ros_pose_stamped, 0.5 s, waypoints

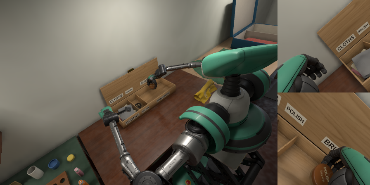R 625 -43 932, 1 1 -100, 100 6 1, 51, tips 15 15 124, 21 81 125, 4 82 125, -12 75 122, -28 77 109. L 512 413 1028, 29 -5 -95, -94 16 -30, 49, tips 15 -14 124, 21 -79 125, 4 -79 125, -13 -79 121, -28 -82 109. Base. Camera -99 560 1692, 64 -40 -65, -63 -76 -15
right_pose: {position: {x: 0.6250, y: -0.0426, z: 0.9322}, orientation: {x: 0.686, y: 0.727, z: 0.006, w: 0.002}}
right_gripper: {position: 0.0512}
right_thumb: {thumb_x: 0.0148, thumb_y: 0.0150, thumb_z: 0.1242}
right_index: {index_x: 0.0211, index_y: 0.0806, index_z: 0.1253}
right_middle: {middle_x: 0.0038, middle_y: 0.0818, middle_z: 0.1252}
right_ring: {ring_x: -0.0123, ring_y: 0.0751, ring_z: 0.1219}
right_little: {little_x: -0.0276, little_y: 0.0767, little_z: 0.1091}
left_pose: {position: {x: 0.5119, y: 0.4128, z: 1.0280}, orientation: {x: -0.637, y: 0.756, z: -0.116, w: 0.097}}
left_gripper: {position: 0.0495}
left_thumb: {thumb_x: 0.0148, thumb_y: -0.0144, thumb_z: 0.1243}
left_index: {index_x: 0.0212, index_y: -0.0788, index_z: 0.1253}
left_middle: {middle_x: 0.0036, middle_y: -0.0790, middle_z: 0.1254}
left_ring: {ring_x: -0.0126, ring_y: -0.0795, ring_z: 0.1213}
left_little: {little_x: -0.0277, little_y: -0.0816, little_z: 0.1093}
base: {forward: 0.0000, left: 0.0000, turn_left: 0.000}

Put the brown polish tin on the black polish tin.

right_pose: {position: {x: 0.6259, y: 0.1064, z: 0.9144}, orientation: {x: 0.617, y: 0.787, z: 0.008, w: 0.001}}
right_gripper: {position: 0.0367}
right_thumb: {thumb_x: 0.0155, thumb_y: 0.0319, thumb_z: 0.1213}
right_index: {index_x: 0.0202, index_y: 0.0702, index_z: 0.1243}
right_middle: {middle_x: 0.0041, middle_y: 0.0754, middle_z: 0.1242}
right_ring: {ring_x: -0.0123, ring_y: 0.0749, ring_z: 0.1219}
right_little: {little_x: -0.0275, little_y: 0.0766, little_z: 0.1091}
left_pose: {position: {x: 0.5119, y: 0.4127, z: 1.0279}, orientation: {x: -0.637, y: 0.756, z: -0.116, w: 0.097}}
left_thumb: {thumb_x: 0.0149, thumb_y: -0.0142, thumb_z: 0.1243}
left_index: {index_x: 0.0212, index_y: -0.0785, index_z: 0.1253}
left_middle: {middle_x: 0.0037, middle_y: -0.0791, middle_z: 0.1253}
left_ring: {ring_x: -0.0126, ring_y: -0.0794, ring_z: 0.1214}
left_little: {little_x: -0.0277, little_y: -0.0818, little_z: 0.1093}
base: {forward: 0.0000, left: -0.0001, turn_left: 0.000}
